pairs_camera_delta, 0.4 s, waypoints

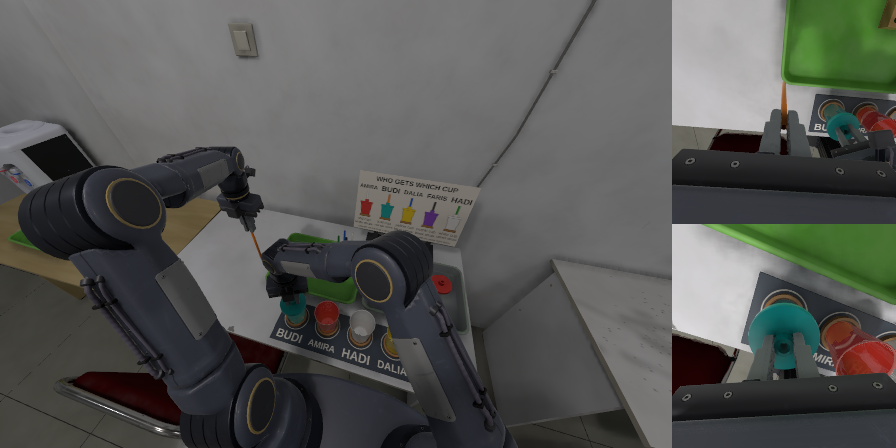R -136 239 705, 0 72 70, 99 -11 12, 20. L -266 10 694, 0 72 70, 96 19 -20, 6. Base. Camera 789, 0 -72 -70

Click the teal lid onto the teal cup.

R: position x=+0 y=+1 z=+0 rotation rx=-0.1 ry=+0.0 rz=+0.0 grip=+16 | L: position x=+0 y=+0 z=+0 rotation rx=+0.0 ry=+0.0 rz=+0.1 grip=-6 | base forward=+0 left=+0 turn_left=+0.0
